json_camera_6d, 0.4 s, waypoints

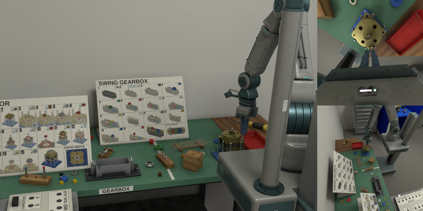R 356 108 1703, -2 93 36, 53 -30 80, 8. Base. Camera 846, 2 -93 -36
{"arm": {"position": [0.356, 0.108, 1.703], "rotation": [-0.849, -0.207, 0.487, 0.528, -0.296, 0.796], "gripper": 0.008}, "base": [0.000, 0.000, 0.000]}

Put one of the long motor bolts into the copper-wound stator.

{"arm": {"position": [0.356, 0.109, 1.703], "rotation": [-0.848, -0.208, 0.487, 0.529, -0.297, 0.795], "gripper": 0.000}, "base": [0.000, 0.000, -0.001]}
